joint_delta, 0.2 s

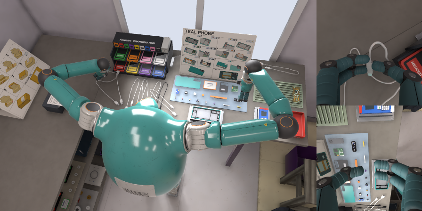R joints 48 100 -40 113 -79 86 29, 360 -428 194, -1 0 -100, -100 -1 1, 18, tips 0 -18 129, 12 17 130, -12 17 131. L joints 67 82 -78 114 -125 77 24, 447 429 74, 28 39 -88, 83 -55 2, 4, tips 0 12 129, 12 -8 130, -12 -10 131. Torso joints 485. Base. Camera -354 -241 1348, 44 18 -88, 21 -97 -9

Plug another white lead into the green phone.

R500500500500500499500501t500500500i500500500m500500500 L510454519420571556565496t500488493i500510494m500512494
